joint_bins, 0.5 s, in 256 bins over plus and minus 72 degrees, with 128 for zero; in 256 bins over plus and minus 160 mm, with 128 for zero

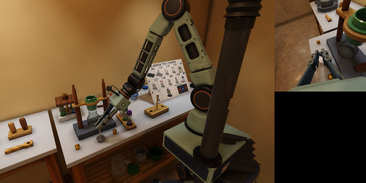R joints -11 24 16 135 98 33 29, 352 346 834, 7 73 -68, 99 -10 0, 13. Torso joints 246. Base. Camera -260 537 1278, 76 -51 -40, -56 -83 -1

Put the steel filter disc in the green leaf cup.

131 103 125 118 82 141 182 0 128 128 128 128
